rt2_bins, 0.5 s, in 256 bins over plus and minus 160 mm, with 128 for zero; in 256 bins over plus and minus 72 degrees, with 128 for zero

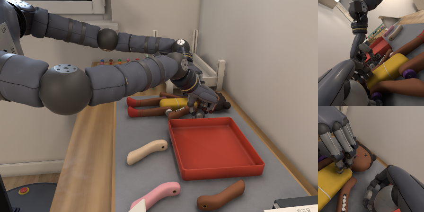R 700 -2 810, 1 12 -99, 95 31 4, 10, tips 15 28 124, 17 60 125, 7 46 62, -10 44 56, -22 42 51. L 674 118 818, 11 -41 -90, -12 90 -42, 58, tips 15 -11 125, 21 -84 126, 4 -84 126, -13 -82 122, -27 -85 109. Base. Camera 551 -732 1217, 2 89 -46, 100 -1 2

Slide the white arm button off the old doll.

0 161 126 125 132 129 122 255 128 121 131 127 135 131 129 127 130 128 128 129 128 128 130 128 128 128 128 128 128 141 129 127 128 128 130 128 128 129 127 129 128 128 128 128 128 128 128 128
